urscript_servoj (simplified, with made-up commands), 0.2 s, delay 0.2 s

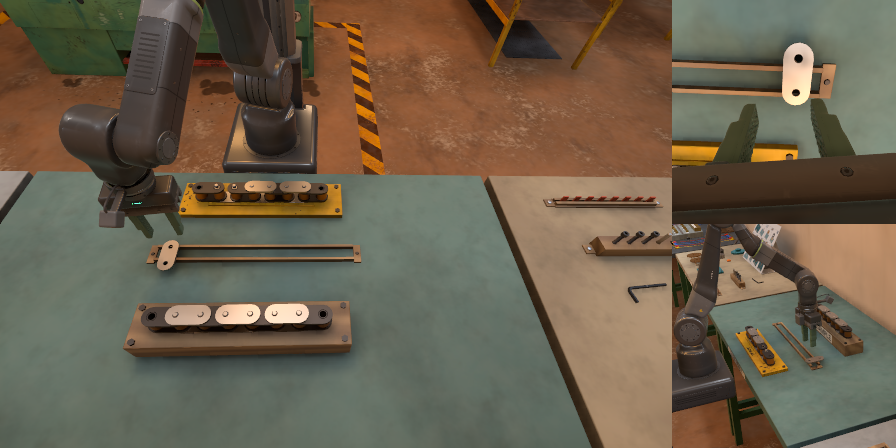R joints 13 29 98 0 53 -22, 457 -160 91, 0 1 -100, 14 -99 -1, 45. Torso joints 441. Base. Camera 837 140 626, -60 5 -80, 2 100 5
servoj([0.2329, 0.5088, 1.7071, 0.0063, 0.9277, -0.3788])
rq_move(150)
set_torso([0.441])
set_base([0.000, 0.000, 0.0000])

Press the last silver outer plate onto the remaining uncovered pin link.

servoj([0.2558, 0.5734, 1.6783, 0.0028, 0.8852, -0.2667])
